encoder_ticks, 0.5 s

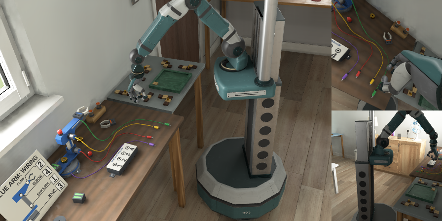R joints -14 30 106 38 48, 526 156 876, -41 35 -84, 73 -42 -54, 12, tips 17 28 106, 17 66 107, 6 44 74. Torso joints 579. Base. Camera 294 1569 1896, 7 -79 -61, -100 -1 -9
1884,2386,3255,2476,2591,12,17,28,106,17,66,107,6,44,74,579,0,0,2048

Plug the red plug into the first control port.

1857,2481,3156,2620,2818,13,17,27,106,17,66,107,6,44,75,579,0,0,2048
